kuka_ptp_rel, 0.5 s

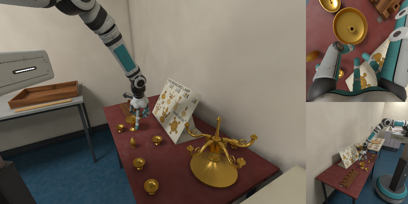R joints -66 78 70 33 22 18, 287 627 120, -9 29 -95, 95 31 0, 29, tips 0 -22 147, 113 -36 129, 13 18 146, -14 18 146, -109 -35 133. Torso joints 898. Base. Camera 501 -153 544, -15 91 -40, 99 14 -7

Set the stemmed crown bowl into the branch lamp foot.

PTP_REL {A1 -3.08, A2 -4.14, A3 6.30, A4 2.30, A5 -2.68, A6 0.35}
